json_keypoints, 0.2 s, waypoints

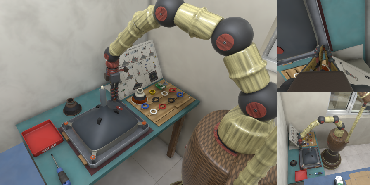R 721 -23 79, 1 0 -100, 91 -41 1, 8. Base. Camera 81 609 834, 45 -63 -63, -79 -61 5
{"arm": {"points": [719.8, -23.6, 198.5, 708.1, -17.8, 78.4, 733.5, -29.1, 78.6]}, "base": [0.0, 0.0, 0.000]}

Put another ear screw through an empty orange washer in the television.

{"arm": {"points": [719.9, -22.8, 195.8, 711.6, -18.6, 75.8, 729.9, -26.7, 75.9]}, "base": [-0.1, 0.1, 0.000]}
